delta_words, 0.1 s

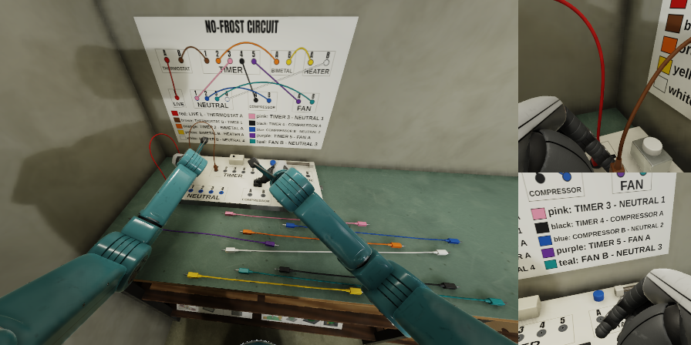R 11 381 408, -56 71 43, 61 0 79, 14, tips 15 27 124, 15 67 125, 7 44 74. L -278 451 571, 12 71 69, 98 1 -18, 1, tips 14 -36 125, 16 -58 127, 7 -45 63. Base. Camera 524, 0 66 75, 100 0 0

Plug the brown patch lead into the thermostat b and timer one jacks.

R open 1t500500500i500501500m500500500 L right 0 close 1t501491498i501509497m500500500 B500500500
